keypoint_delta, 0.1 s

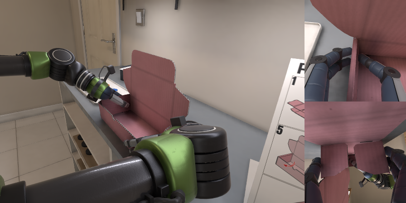R 16 277 370, -49 53 69, -81 0 -58, 124, tips 0 -76 145, 12 61 146, -12 69 147. L -86 277 570, 61 63 47, 61 0 -79, 9, tips 0 12 143, 12 -13 145, -12 -14 145. Base. Camera 313, 2 42 91, 100 -5 0

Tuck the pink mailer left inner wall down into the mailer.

R501500500496500498503500503t500501501i500498500m500500500 L499513503501492509512492495t500492498i500508498m500508498 B500500500
